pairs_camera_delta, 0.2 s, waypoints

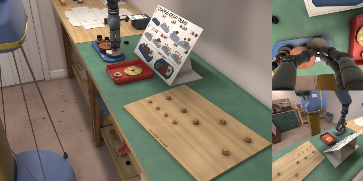R -122 -255 1569, -2 84 55, 21 54 -82, 15, tips 0 -20 175, 15 18 177, -15 18 177. Base. Camera 1571, 1 -84 -54

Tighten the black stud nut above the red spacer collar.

position x=+1 y=-1 z=-1 rotation rx=-0.4 ry=+20.9 rz=+13.6 grip=-15 thumb thumb_x=+0 thumb_y=+21 thumb_z=-9 index index_x=+0 index_y=-14 index_z=-6 middle middle_x=+0 middle_y=-15 middle_z=-6 | base forward=+0 left=+0 turn_left=+0.0
